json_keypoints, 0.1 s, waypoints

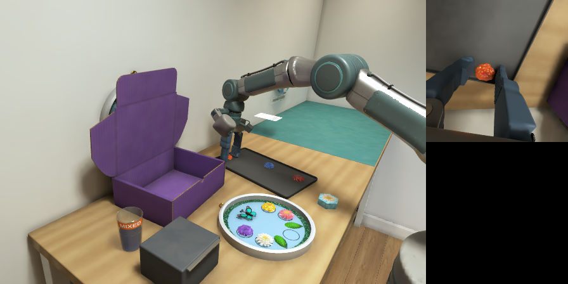R 763 -106 838, 1 12 -99, 8 99 12, 44. Base. Camera 162 686 1292, 60 -71 -37, -75 -66 5
{"arm": {"points": [761.3, -121.0, 957.2, 760.6, -138.2, 834.2, 765.6, -74.5, 842.1]}, "base": [0.0, 0.0, 0.000]}

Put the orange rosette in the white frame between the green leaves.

{"arm": {"points": [762.0, -122.0, 955.9, 760.5, -132.1, 833.6, 765.1, -81.4, 840.1]}, "base": [0.4, -0.7, 0.001]}
